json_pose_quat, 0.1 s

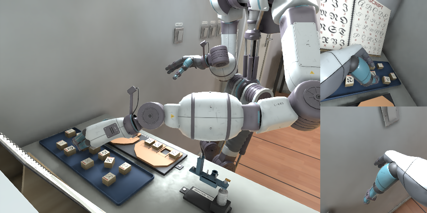R 335 -85 145, 82 -3 -58, -4 -100 0, 119, tips 21 -14 152, 30 130 154, 6 130 155. L 752 335 50, 48 -65 -59, -80 -60 0, 21, tips 21 -29 153, 23 -87 155, 8 -54 93. Base. Camera 684 1030 474, -23 -88 -41, -97 23 4
{"right": {"position": [0.335, -0.085, 0.145], "rotation": [0.008, 0.887, -0.017, 0.460], "gripper": 0.119, "thumb": [0.021, -0.014, 0.152], "index": [0.030, 0.130, 0.154], "middle": [0.006, 0.130, 0.155]}, "left": {"position": [0.752, 0.335, 0.050], "rotation": [0.205, 0.797, -0.400, 0.405], "gripper": 0.021, "thumb": [0.021, -0.029, 0.153], "index": [0.023, -0.087, 0.155], "middle": [0.008, -0.054, 0.093]}, "base": [0.000, 0.000, 0.000]}

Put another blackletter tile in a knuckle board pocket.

{"left": {"position": [0.752, 0.335, 0.048], "rotation": [0.205, 0.797, -0.399, 0.405], "middle": [0.008, -0.054, 0.092]}}
